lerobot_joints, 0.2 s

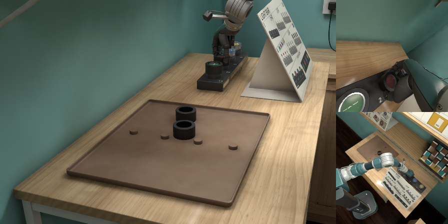R joints 34 127 -117 97 60 -25 132, -93 -705 78, 0 0 -100, -60 -80 0, 53, tips 15 11 124, 24 79 125, 6 79 125, -10 40 64, -21 39 58. Torso joints 777. Base. Camera 1167 64 494, -71 -58 -39, -62 78 -3
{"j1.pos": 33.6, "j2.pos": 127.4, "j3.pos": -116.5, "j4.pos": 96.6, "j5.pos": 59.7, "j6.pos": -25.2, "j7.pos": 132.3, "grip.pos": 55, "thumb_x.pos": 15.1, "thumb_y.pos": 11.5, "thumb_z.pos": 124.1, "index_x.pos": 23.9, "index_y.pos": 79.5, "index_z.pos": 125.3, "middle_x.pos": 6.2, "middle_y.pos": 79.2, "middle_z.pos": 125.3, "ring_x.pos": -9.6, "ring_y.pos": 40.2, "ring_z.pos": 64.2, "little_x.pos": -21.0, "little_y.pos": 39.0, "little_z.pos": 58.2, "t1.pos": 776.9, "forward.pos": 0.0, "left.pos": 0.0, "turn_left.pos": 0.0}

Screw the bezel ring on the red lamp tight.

{"j1.pos": 29.9, "j2.pos": 125.2, "j3.pos": -113.4, "j4.pos": 94.6, "j5.pos": 73.6, "j6.pos": -29.4, "j7.pos": 130.5, "grip.pos": 39, "thumb_x.pos": 15.1, "thumb_y.pos": 22.5, "thumb_z.pos": 124.2, "index_x.pos": 22.9, "index_y.pos": 72.5, "index_z.pos": 125.3, "middle_x.pos": 6.2, "middle_y.pos": 72.3, "middle_z.pos": 124.3, "ring_x.pos": -9.6, "ring_y.pos": 40.2, "ring_z.pos": 61.2, "little_x.pos": -20.4, "little_y.pos": 39.0, "little_z.pos": 56.3, "t1.pos": 776.9, "forward.pos": 0.0, "left.pos": 0.2, "turn_left.pos": 0.0}
